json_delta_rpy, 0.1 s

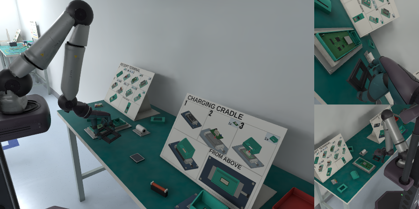R 380 -36 59, 24 -29 -93, 93 34 13, 46, tips 14 5 124, 15 87 125, 6 44 66, -10 40 59, -21 40 54. Base. Camera 93 -976 583, 48 80 -37, 86 -51 0

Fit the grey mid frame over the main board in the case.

{"arm": {"position": {"x": 1.6, "y": 11.9, "z": 2.7}, "rotation": {"roll": -0.3, "pitch": -0.5, "yaw": 7.7}, "grip": 0.32, "ring": {"ring_x": 0.1, "ring_y": 0.5, "ring_z": -1.0}}}
